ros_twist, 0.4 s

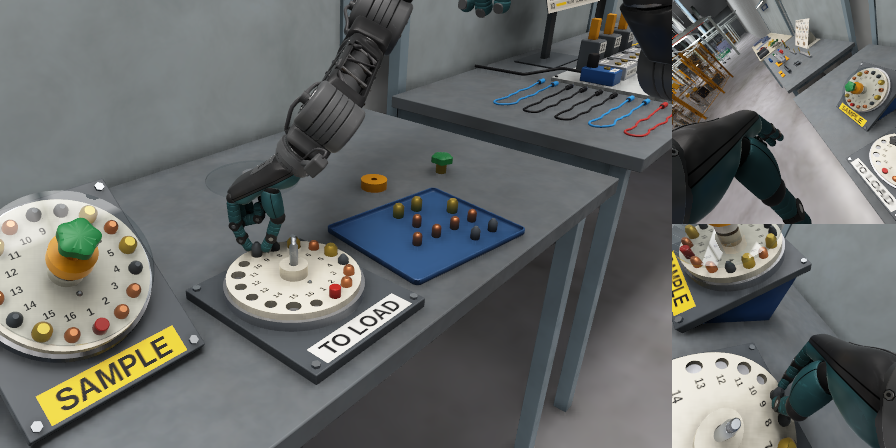R 536 -238 59, 0 -1 -100, 55 -83 1, 4, tips 16 33 124, 16 59 125, 7 45 63, -10 43 55. L 499 94 436, 0 0 -100, -100 0 0, 96, tips 15 12 123, 21 -106 124, 4 -106 125, -13 -107 122. Base. Camera 1038 378 507, -65 -60 -47, -68 73 1

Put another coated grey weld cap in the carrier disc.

right_twist: {linear: {x: 0.000, y: 0.000, z: -0.006}, angular: {x: 0.00, y: 0.00, z: 0.00}}
right_gripper: {position: 0.000}
right_thumb: {thumb_x: 0.000, thumb_y: 0.000, thumb_z: 0.000}
right_index: {index_x: 0.000, index_y: 0.000, index_z: 0.000}
right_middle: {middle_x: 0.000, middle_y: 0.000, middle_z: 0.000}
right_ring: {ring_x: 0.000, ring_y: 0.000, ring_z: 0.000}
left_twist: {linear: {x: 0.000, y: 0.000, z: 0.000}, angular: {x: 0.00, y: 0.00, z: 0.00}}
left_gripper: {position: 0.096}
left_thumb: {thumb_x: 0.000, thumb_y: 0.000, thumb_z: 0.000}
left_index: {index_x: 0.000, index_y: 0.000, index_z: 0.000}
left_middle: {middle_x: 0.000, middle_y: 0.000, middle_z: 0.000}
left_ring: {ring_x: 0.000, ring_y: 0.000, ring_z: 0.000}
cmd_vel: {linear: {x: 0.000, y: 0.000}, angular: {z: 0.000}}
